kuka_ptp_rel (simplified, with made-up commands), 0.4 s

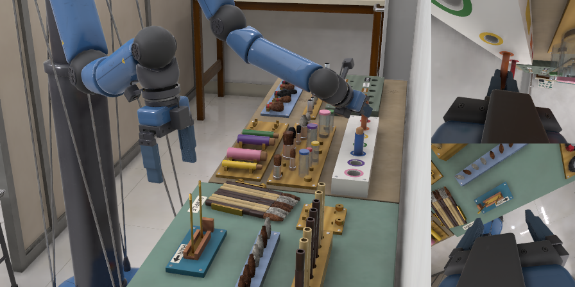R joints 23 19 99 3 -112 -22, 520 -390 200, 12 0 -99, 0 -100 0, 94. L joints -5 25 50 -59 -76 -82, 605 354 88, 18 82 -55, -98 22 0, 14. Torso joints 832. Base. Camera 1201 -1242 704, -52 76 -39, 83 56 -2

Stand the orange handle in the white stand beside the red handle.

L: PTP_REL {A1 -0.02, A2 2.91, A3 -9.48, A4 -1.71, A5 3.10, A6 5.63}
L: GRIP(24.2)
